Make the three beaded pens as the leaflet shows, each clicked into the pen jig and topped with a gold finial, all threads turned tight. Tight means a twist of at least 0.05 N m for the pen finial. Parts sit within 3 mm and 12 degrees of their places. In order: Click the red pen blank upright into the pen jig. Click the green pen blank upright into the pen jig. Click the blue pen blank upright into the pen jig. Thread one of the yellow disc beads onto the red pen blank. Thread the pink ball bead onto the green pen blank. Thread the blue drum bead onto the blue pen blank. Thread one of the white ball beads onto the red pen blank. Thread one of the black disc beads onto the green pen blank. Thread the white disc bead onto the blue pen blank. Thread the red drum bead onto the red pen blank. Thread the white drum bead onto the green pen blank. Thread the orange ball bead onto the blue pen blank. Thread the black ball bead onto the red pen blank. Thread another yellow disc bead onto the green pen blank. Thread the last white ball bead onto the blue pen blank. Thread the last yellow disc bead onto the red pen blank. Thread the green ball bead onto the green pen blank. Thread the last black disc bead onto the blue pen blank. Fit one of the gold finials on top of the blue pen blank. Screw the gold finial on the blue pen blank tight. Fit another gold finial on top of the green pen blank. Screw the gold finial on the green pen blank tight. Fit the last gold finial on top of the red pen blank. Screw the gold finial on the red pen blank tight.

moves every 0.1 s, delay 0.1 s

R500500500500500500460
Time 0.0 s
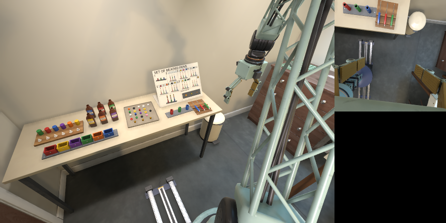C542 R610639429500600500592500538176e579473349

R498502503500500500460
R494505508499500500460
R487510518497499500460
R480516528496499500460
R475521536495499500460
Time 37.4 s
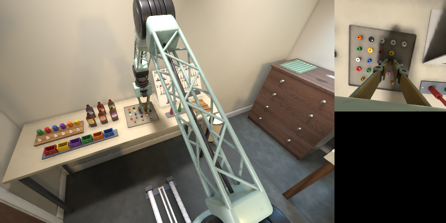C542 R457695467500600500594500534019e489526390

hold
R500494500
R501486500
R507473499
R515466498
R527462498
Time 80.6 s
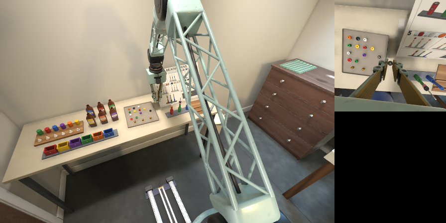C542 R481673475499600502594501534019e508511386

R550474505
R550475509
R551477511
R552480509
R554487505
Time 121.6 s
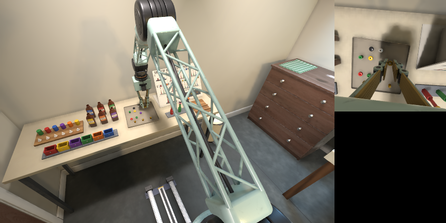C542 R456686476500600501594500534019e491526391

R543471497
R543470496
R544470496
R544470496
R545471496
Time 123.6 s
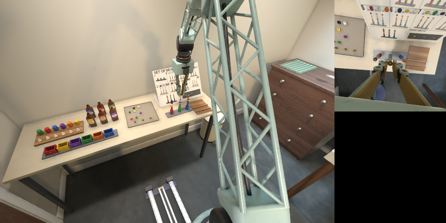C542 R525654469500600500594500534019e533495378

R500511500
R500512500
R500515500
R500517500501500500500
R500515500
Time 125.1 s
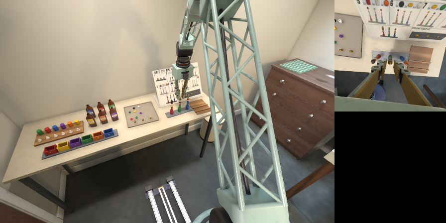C542 R525661469500600500594500534028e533499382

R481480503
R469490505
R455501507
R448506508500500500497
R445511508
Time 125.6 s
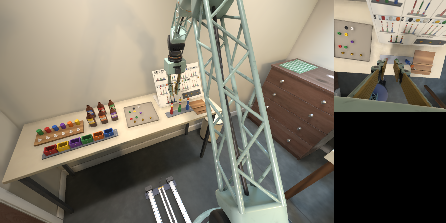C542 R509654472500600500594500534028e526497379

R446516508
R448522508
R450526508
R451527507
R451527507
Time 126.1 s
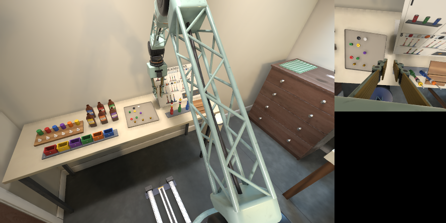C542 R481665476501600499594499534025e508508385

R450527507
R451527508
R451528508
R453527507
R458524506
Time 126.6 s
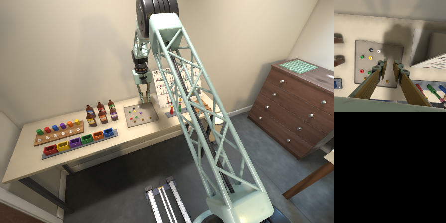C542 R455679480501600499594499534025e492525390

R465519506
R476513505
R486508502
R494503501
hold
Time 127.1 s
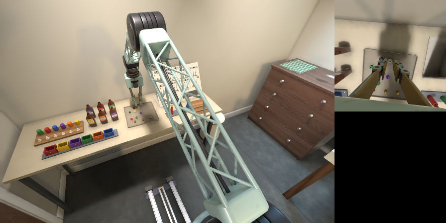C542 R441686482501600500594499534025e482537393

hold
hold
R500504500
R500510500
R500516500
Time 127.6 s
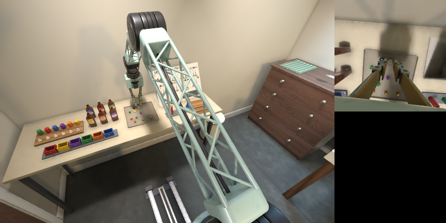C542 R441687482500600500594500534025e482537393

R500517500
R500514500
R500509501
R500504501
hold
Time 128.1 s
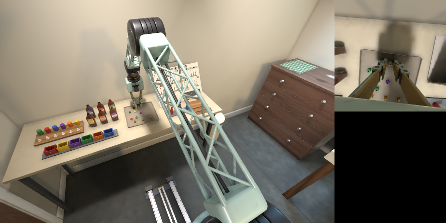C542 R441695482500600500594500534025e481542395

R500500499500500500488
hold
hold
hold
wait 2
R500494500
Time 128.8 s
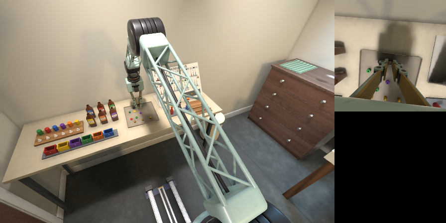C542 R441695482500600500594500534017e481542395

R502487500
R507477499
R515472498
R529472495
R541477493
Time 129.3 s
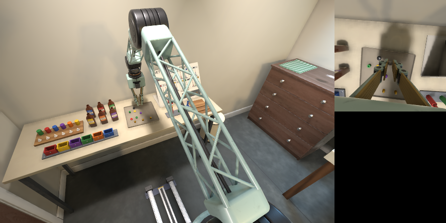C542 R444686481500600501594500534017e484534392

R548480492
R550480492
R550480493
R550479494
R551479496
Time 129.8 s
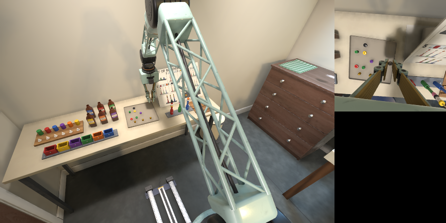C542 R468675478499600501594501534017e499517388

R551479497
R550478500
R550478501
R550478503
R550480503
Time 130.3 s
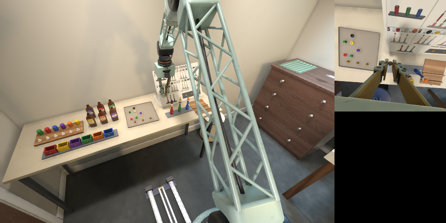C542 R498662476499600501594501534017e516506385

R551482502
R552486501
R553492500
R552495499
R546498499
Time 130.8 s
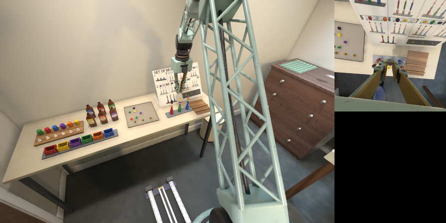C542 R526655477499600500594501534017e533500383

R537500498
R525501498
R515500499
R506500500
hold
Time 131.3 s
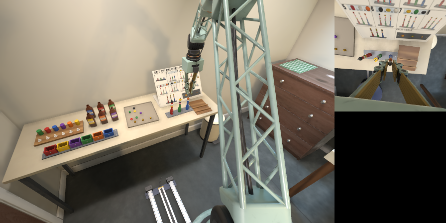C542 R541654476499600500594501534017e543498382

hold
R500500500
hold
R500504500
R500507500
R500510500
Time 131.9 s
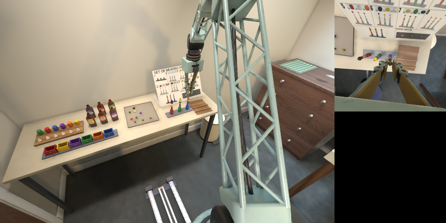C542 R541655476500600500594500534017e542499382

R500511499
R500515500
R500518500
R500515500
R500510500501500500510
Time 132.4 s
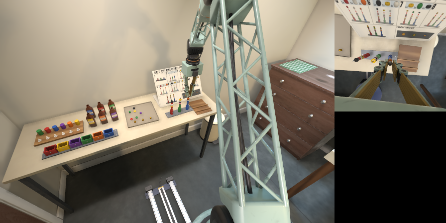C542 R541662476500600500594500534017e542502385

R500505500501500500509
R500502500500500500500
hold
hold
hold
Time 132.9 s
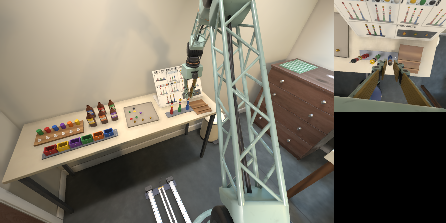C542 R541665476500600500594500534026e542504386

R500493500
R499486500
R497477500
R493474500
R483479499
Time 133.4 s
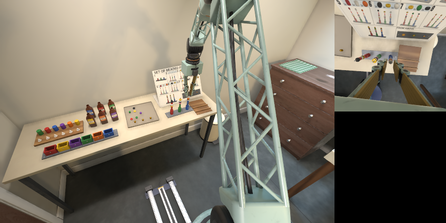C542 R541660476500600500594500534026e542501384

R470489498
R457499497
R449501496
R445501496
R445503497500500500503
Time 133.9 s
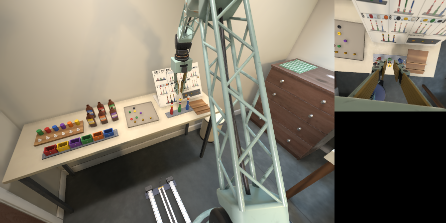C542 R520654475501600500594499534026e532498381

R446507497500500501503
R447512496
R448516496
R449519497
R450523497
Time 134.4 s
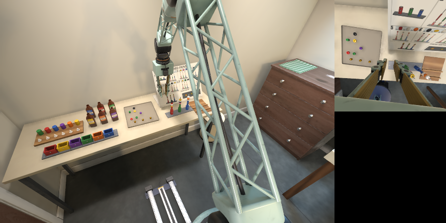C542 R491659473501600500594499534029e515502382

R451525497
R451524497
R451524497
R451524496
R451524497
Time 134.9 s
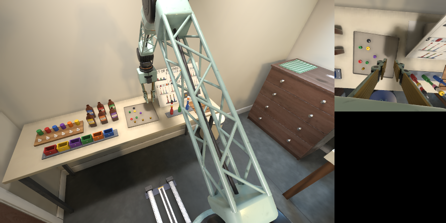C542 R465672471501600499594499534029e498513385

R451524497
R452524497
R459521497
R467516498
R477511499
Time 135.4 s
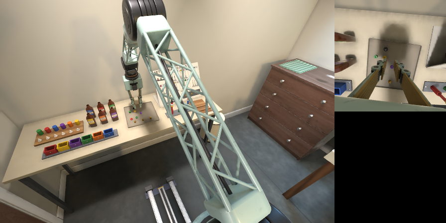C542 R440684469501600499594499534029e482526387

R486507499
R494503500
hold
hold
hold
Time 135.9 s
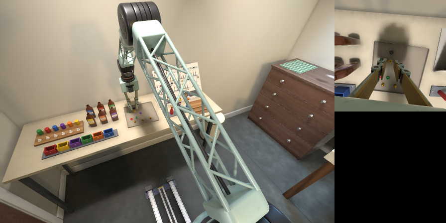C542 R435687469500600500594500534029e477530387

R500504500
R500510500
R500516500
R500517500
R500514501
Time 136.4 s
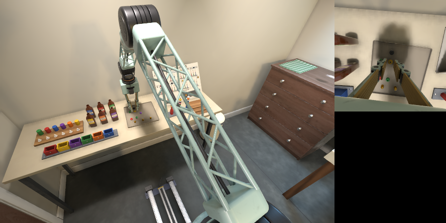C542 R435692469500600500594500534029e477532388

R500510500
hold
hold
hold
R500500500500500500486
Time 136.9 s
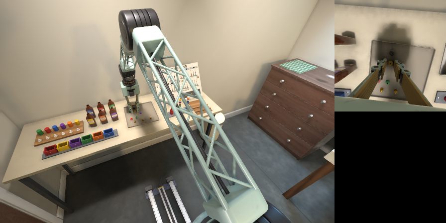C542 R435695469500600500594500534029e476534389

hold
hold
hold
hold
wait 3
R500494500
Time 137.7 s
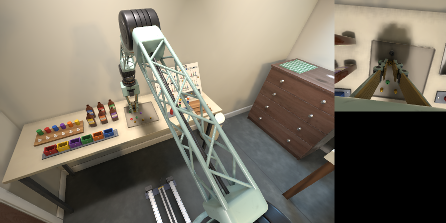C542 R435695469500600500594500534019e476534389

R501487500
R507477500
R515472499
R528470497
R539473496
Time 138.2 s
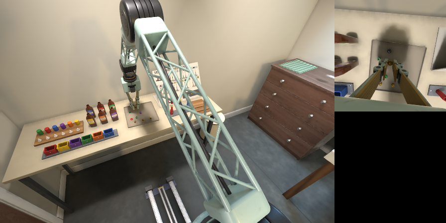C542 R439685469500600501594500534019e479527386

R546476496
R548475496
R548475495
R548475495
R548476496
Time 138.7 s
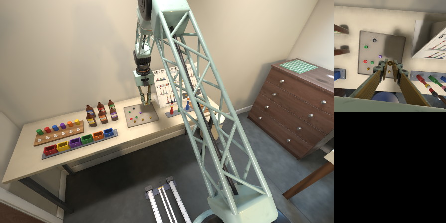C542 R464671466498600501594501534019e495511382

R548476496
R548476496
R548477495
R549480496
R549484496
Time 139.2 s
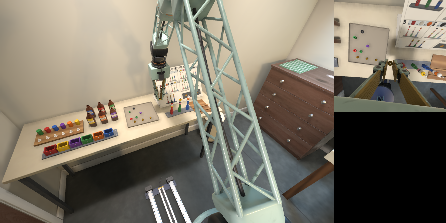C542 R489659464499600501594501534019e511498377

R543489496
R535495497
R525498498
R515500499
R507501499
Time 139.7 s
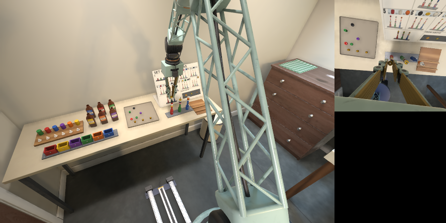C542 R508654462499600500594501534019e524492374

R502501500
R500500500500500499500
hold
hold
R500504500
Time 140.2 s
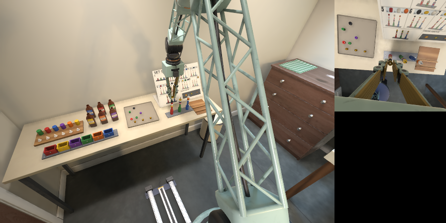C542 R509654462500600500594500534019e524492375

R500508500
R500511500
R500511500
R500511500
R500510501500500500510
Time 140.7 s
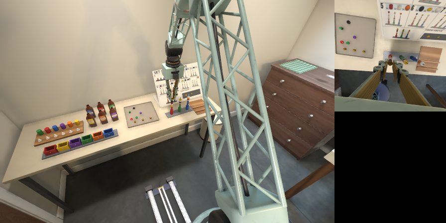C542 R509659462500600500594500534019e524494376

R500506500500500500509
R500502500
hold
hold
hold
R500494500
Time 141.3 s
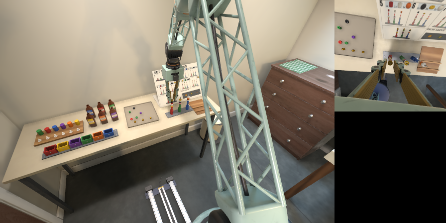C542 R509661462500600500594500534028e523496378

R499488500
R494483499
R487484498500500500497
R475491496
R464501493
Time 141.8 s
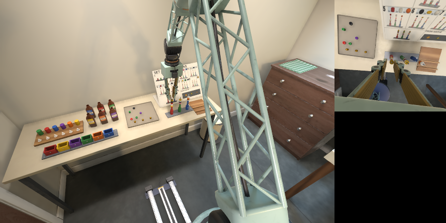C542 R506655462500600500594500534028e522492375

R456513492
R455519492
R455523492
R455526492
R455527493
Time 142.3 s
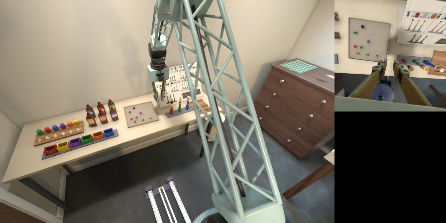C542 R484661458501600500594499534025e509497375

R456526493
R456525492
R456526492
R457526493
R458525493
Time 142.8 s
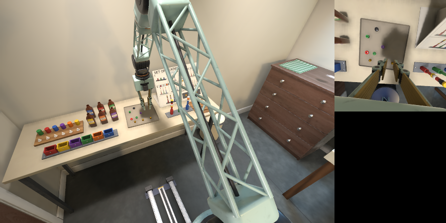C542 R460676454501600499594499534025e492507378

R464521494
R471517494
R481511497
R488506498
R495503499
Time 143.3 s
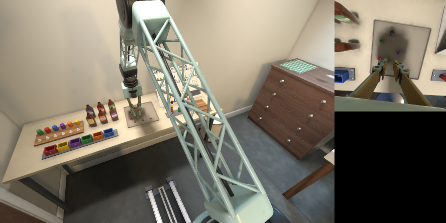C542 R444685451501600499594499534025e480516379

hold
hold
hold
R500505500
R500510500
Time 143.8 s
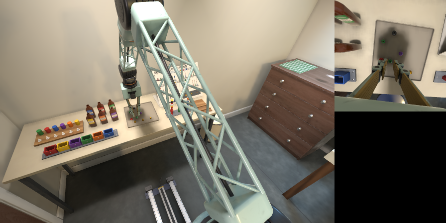C542 R442687450500600500594500534025e479516379

R500515500
R500516500
R500515500
R500511500
R500504500
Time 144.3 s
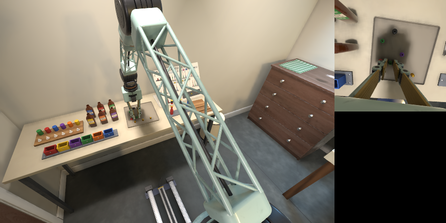C542 R442693450500600499594500534025e478521382

hold
hold
R500500500500500500488
hold
hold
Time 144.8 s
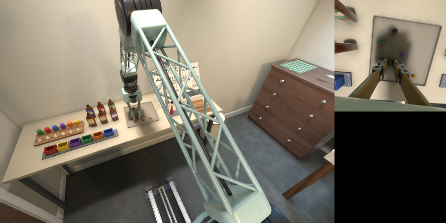C542 R442695450500600500594500534024e478521382

hold
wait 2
R500494500
R501486500
R506476501
R514471503
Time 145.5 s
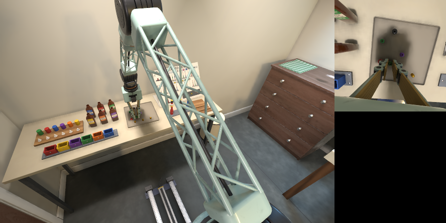C542 R442692450500600500594500534017e479519381

R527469506
R538471509
R544474510
R545474510
R545473511
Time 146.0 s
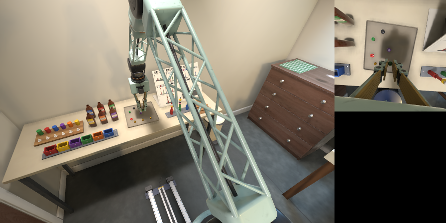C542 R457677454499600500594501534017e491508378

R546474511
R546474510
R545474510
R545475511
R547478512
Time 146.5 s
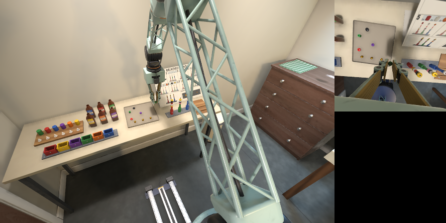C542 R482662459499600500594501534017e508498376

R549483512
R550488511
R551495512
R550498512
R543501510
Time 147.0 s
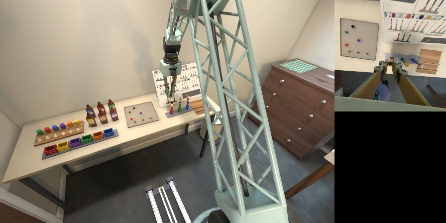C542 R508654465499600500594501534017e524494376

R535501508
R524500506
R514500503
R506500501
hold
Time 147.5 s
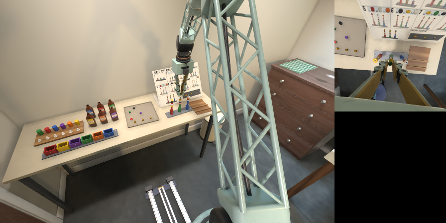C542 R525654469499600499594501534017e533495379

hold
hold
R500505500
R500510500
R500515500
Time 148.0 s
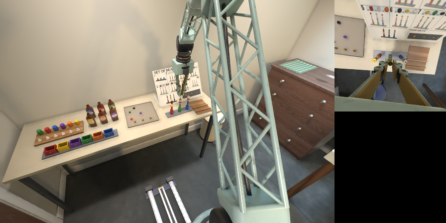C542 R525655469500600500594500534017e533495379

R500515500
R500514500
R500512500501500500510
R500507500501500500509
hold
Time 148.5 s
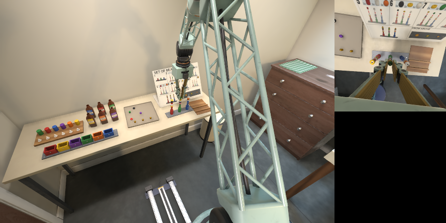C542 R525663469500600500594500534017e533499382

hold
R500500500
hold
hold
R500494500
R499487500
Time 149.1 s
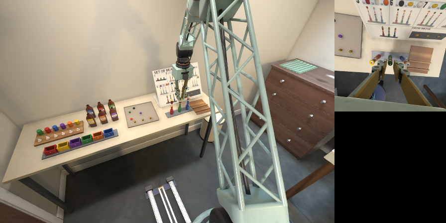C542 R525663469500600500594500534026e533499382

R496480500
R490478501
R478484502
R466493504
R455502505
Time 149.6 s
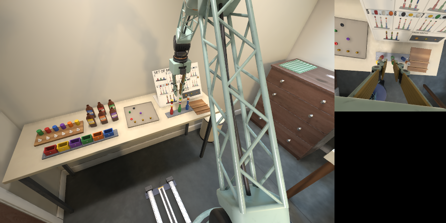C542 R518654470500600501594500534026e530495378

R449505505499500500503
R447509505500500500503
R448514505
R450519505
R451522505
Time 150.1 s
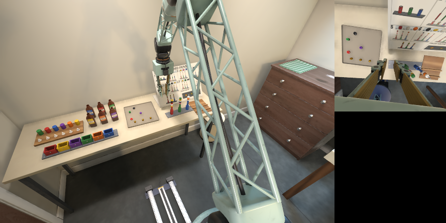C542 R492658473501600499594499533029e515501381

R452524504
R452523505
R451523505
R452524505
R452524505
